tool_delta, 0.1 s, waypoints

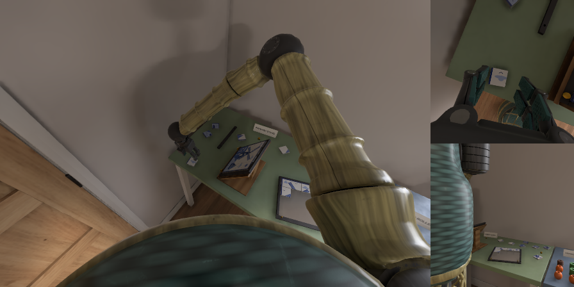R -133 787 579, 13 97 20, 88 -2 -47, 63. Camera 884, 0 77 64, 100 0 0

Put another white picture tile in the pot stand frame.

R492488533505501491500
